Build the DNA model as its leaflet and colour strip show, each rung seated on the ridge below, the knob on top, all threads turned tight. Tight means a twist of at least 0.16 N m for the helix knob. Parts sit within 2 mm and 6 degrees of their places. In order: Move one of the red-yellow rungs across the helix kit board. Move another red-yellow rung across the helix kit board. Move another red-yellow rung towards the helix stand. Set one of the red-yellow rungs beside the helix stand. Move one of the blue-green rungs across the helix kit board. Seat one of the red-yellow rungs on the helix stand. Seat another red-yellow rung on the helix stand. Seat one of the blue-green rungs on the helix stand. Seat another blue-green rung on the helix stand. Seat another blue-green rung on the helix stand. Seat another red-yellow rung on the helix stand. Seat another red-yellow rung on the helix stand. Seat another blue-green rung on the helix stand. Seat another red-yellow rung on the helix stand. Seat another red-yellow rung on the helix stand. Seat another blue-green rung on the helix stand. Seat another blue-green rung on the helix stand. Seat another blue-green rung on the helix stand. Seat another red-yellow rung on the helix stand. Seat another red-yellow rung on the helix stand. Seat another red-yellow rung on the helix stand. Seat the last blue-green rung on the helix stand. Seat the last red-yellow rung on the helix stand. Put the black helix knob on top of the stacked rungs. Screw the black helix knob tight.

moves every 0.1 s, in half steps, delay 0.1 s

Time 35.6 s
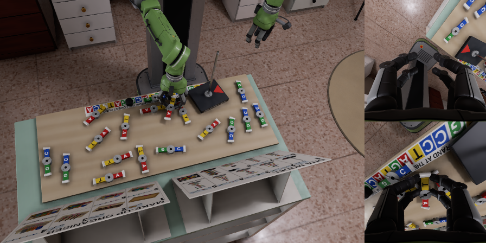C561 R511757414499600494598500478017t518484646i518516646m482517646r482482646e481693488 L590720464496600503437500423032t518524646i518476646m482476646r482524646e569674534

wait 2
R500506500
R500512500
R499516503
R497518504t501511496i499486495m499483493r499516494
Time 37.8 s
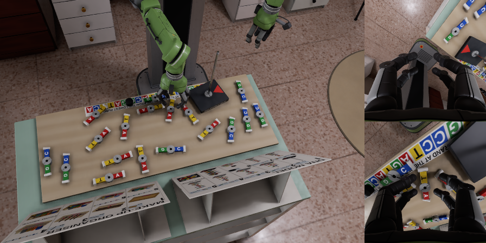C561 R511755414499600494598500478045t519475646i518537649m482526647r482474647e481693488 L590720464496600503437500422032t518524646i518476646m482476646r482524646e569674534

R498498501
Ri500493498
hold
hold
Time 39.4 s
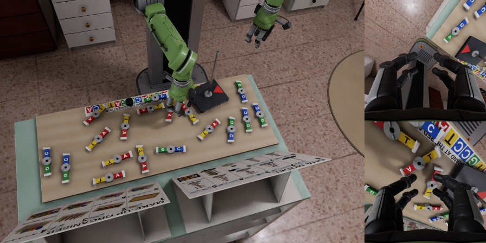C561 R519751405504600497554500584033t519475646i518524647m482524647r482476647e486689478 L590720464496600503437500423032t518524646i518476646m482476646r482524646e569674534

R509498491500424500500
R508498493500424500500
R506500494499424498500
R506500494499424498500
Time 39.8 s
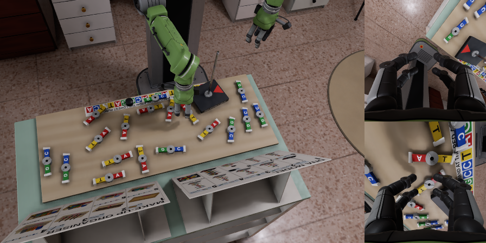C561 R521751403505600500502500600033t519475646i518524647m482524647r482476647e488687474 L590720464496600503437500423032t518524646i518476646m482476646r482524646e569674534

R504502495500424500500
R504502498498424501500
R502504499498424501500
R502504499500424500500
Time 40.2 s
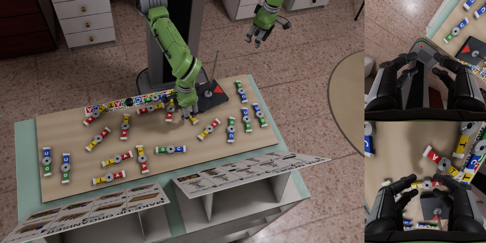C561 R522752402504600502449500586033t519475646i518524647m482524647r482476647e489686471 L590720464496600503437500423032t518524646i518476646m482476646r482524646e569674534

R503502496500424500500
R504502498499426498500
R504504498499426498500
R504504498500424500500
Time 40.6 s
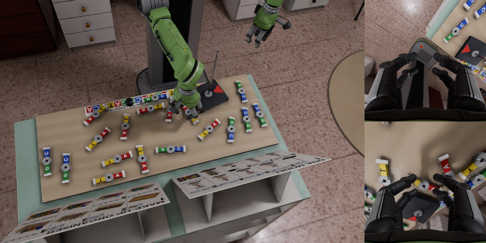C561 R523753401503600504412500547033t519475646i518524647m482524647r482476647e490684469 L590720464496600503437500423032t518524646i518476646m482476646r482524646e569674534

R501502497498424501500
R501502497498424501500
R502502499500428500500
R504502500500434500500
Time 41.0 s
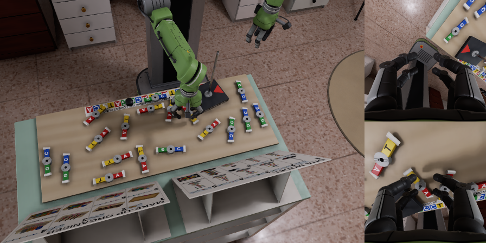C561 R523754400499600504400500493033t519475646i518524647m482524647r482476647e491683467 L590720464496600503437500423032t518524646i518476646m482476646r482524646e569674534

R503502501499452498500
R500502500499470498500
R498500501500486500500
R498498501500494500500
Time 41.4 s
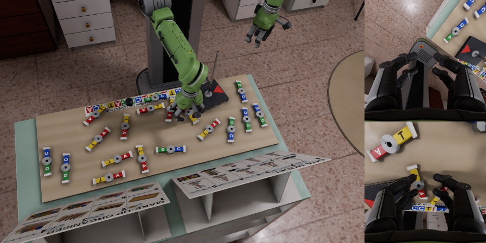C561 R524755400499600504407500463033t519475646i518524647m482524647r482476647e492682467 L590720464496600503437500423032t518524646i518476646m482476646r482524646e569674534

hold
hold
hold
R481496499500512500500 L485504497500488500500
R458494493500524500500 L467508493500472500500
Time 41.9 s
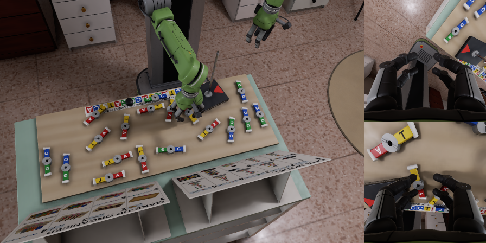C561 R524754400499600504408500462033t519475646i518524647m482524647r482476647e492682466 L590720464496600503437500423032t518524646i518476646m482476646r482524646e569674534

R427492487500542500500 L440514487500454500500
R404488482500554500500 L419518480500438500500
R390488478500562500500 L408518477500430500500
R387488477501566502500 L403514477500426500500
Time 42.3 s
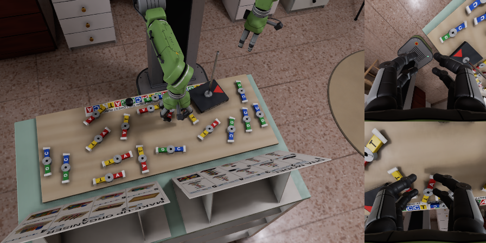C561 R510753397500600504401501488033t519475646i518524647m482524647r482476647e487683467 L579723461496600502463500407032t518524646i518476646m482476646r482524646e571679534

R387488477501566502500 L399508477498424501500
R387488477499566503500 L397502478498424501500
R388490479499566503500 L394496480499426503500
R388490479500566500500 L394490480499426503500
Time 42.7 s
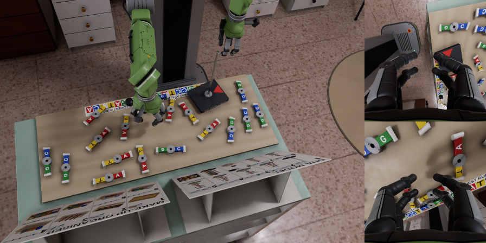C561 R487751391502600504407501536033t519475646i518524647m482524647r482476647e480683466 L558726456497600499517500401032t518524646i518476646m482476646r482524646e573685529

R387492477500564500500 L396490477499426503500
R389492476501564502500 L404496470501426502500e470504441
R395492478499562503500 L420508461501426502500
R405494481499556503500 L436520453499424503500
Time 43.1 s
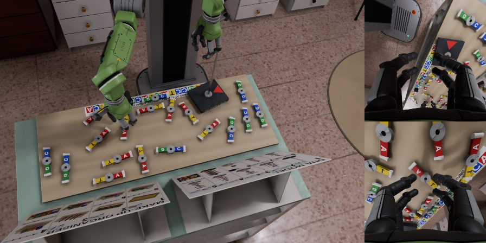C561 R463749386504600503434501575033t519475646i518524647m482524647r482476647e472681460 L537725450498600497565499424032t518524646i518476646m482476646r482524646e569688518

R433496486501540502500 L450530445498424501500
R461494491501524502500 L463540440498426501500
R483496498499512503500 L475548434498426501500
R495496503 L484556429497426504500
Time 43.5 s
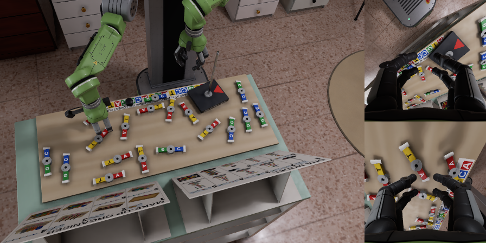C561 R448749382505600502460500592033t519475646i518524647m482524647r482476647e466678455 L525731439500600497595499468032t518524646i518476646m482476646r482524646e562690506

R500498504 L491562425496424502500
R501498502500500500500 L495566423496426502500
L497566424496430502500
L500560429496436502500
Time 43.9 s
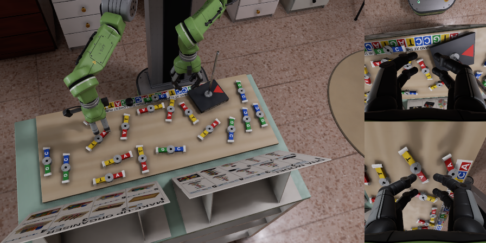C561 R447748382504600502462500592033t519475646i518524647m482524647r482476647e465679455 L523742425502600497599499515032t518524646i518476646m482476646r482524646e556688493

L503542451498454501500
L504524470496472502500
L504512486496486502500
L505506497498494501500
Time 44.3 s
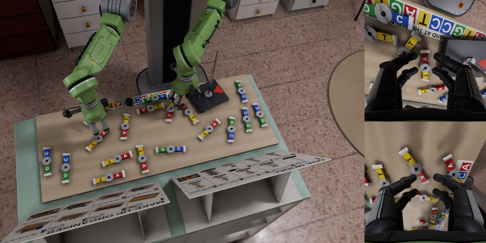C561 R447749382504600502462500592033t519475646i518524647m482524647r482476647e465678455 L522754411503600497584499554032t518524646i518476646m482476646r482524646e553684483

hold
hold
L500498500
hold
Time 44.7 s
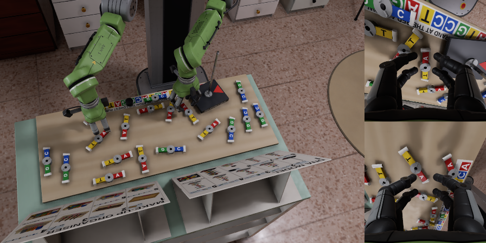C561 R447748382504600502462500592033t519475646i518524647m482524647r482476647e465678455 L522755411503600497583499556032t518524646i518476646m482476646r482524646e553683483

hold
hold
R503496505 L505498504
L506496506
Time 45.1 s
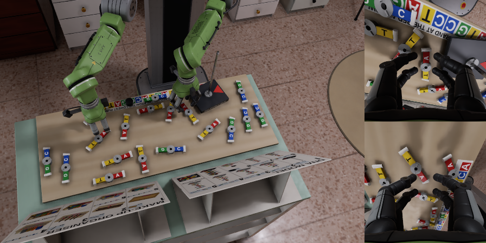C561 R447748382504600502462500592033t519475646i518524647m482524647r482476647e465678455 L522755411503600497583500556032t518524646i518476646m482476646r482524646e553683483

hold
hold
hold
L507486487500498500500
